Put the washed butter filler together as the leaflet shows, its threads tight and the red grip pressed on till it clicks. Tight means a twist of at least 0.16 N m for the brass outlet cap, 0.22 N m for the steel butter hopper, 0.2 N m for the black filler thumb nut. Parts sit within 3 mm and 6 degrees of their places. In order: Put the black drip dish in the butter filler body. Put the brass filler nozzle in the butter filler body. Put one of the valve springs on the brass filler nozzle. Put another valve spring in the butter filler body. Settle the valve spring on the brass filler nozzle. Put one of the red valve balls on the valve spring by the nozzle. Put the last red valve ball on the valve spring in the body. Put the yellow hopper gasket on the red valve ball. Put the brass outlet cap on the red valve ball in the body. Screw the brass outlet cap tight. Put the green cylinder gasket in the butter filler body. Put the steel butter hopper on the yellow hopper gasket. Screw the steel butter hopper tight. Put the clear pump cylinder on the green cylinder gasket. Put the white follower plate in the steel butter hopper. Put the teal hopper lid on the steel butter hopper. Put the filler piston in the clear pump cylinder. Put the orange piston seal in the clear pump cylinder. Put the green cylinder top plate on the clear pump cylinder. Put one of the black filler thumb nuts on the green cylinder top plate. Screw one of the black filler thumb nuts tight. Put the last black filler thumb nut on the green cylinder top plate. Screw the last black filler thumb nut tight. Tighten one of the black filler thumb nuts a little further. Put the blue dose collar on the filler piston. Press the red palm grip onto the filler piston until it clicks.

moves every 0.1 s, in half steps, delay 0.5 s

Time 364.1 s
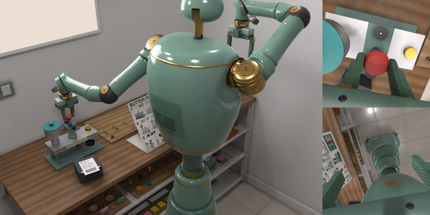C529 R589641626500600500569500427110e627585564 L367726625492599506574502567038e434672585

L500500500500500500522
hold
hold
hold
L502496499
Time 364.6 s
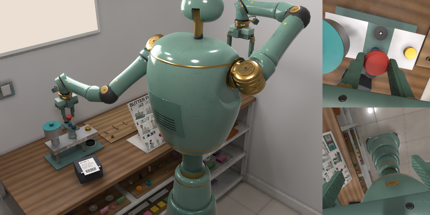C529 R589641626500600500569500427110e627585564 L367726625492599507574502567038e434672585

L502490499
L510480488499498498500
L525470471498498496500
L543464452494500494500e525500453
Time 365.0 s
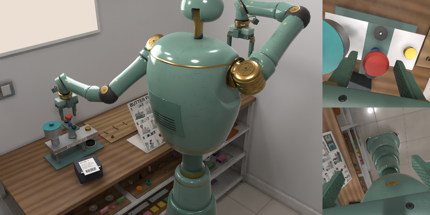C529 R589641626500600500569500427110e627585564 L367726625492599506574502567060e434672585

L560460434494500492500e536506444
L565460427494500492500e540498435
L564466429492500493500e539490436
L553474442494500492500e535496454
